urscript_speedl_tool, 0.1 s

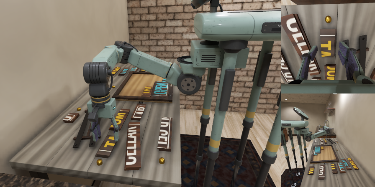R -144 422 541, 0 100 0, -98 0 21, 64. Base. Camera 479, -2 42 91, 100 4 0

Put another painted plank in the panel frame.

speedl(in_tool([0.001, -0.001, 0.101, 0.00, 0.00, 0.00]), a=5)
rq_move(119)
set_base([0.000, 0.000, 0.00])
